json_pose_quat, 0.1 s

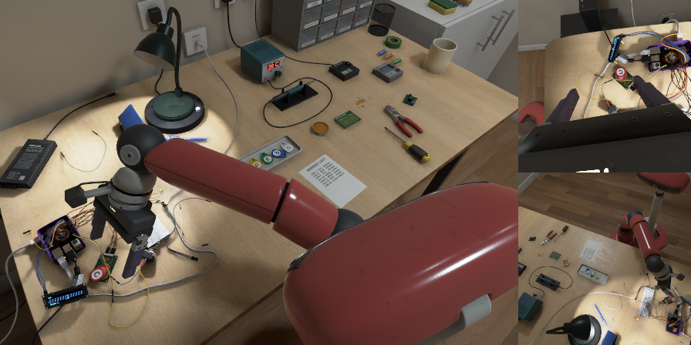R 67 608 106, -44 30 -85, 57 82 0, 99. Camera -178 313 693, 63 7 -77, 15 -99 3
{"arm": {"position": [0.067, 0.608, 0.106], "rotation": [0.264, -0.288, -0.917, -0.082], "gripper": 0.099}}

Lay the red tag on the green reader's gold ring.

{"arm": {"position": [0.067, 0.583, 0.124], "rotation": [0.263, -0.288, -0.917, -0.080], "gripper": 0.110}}
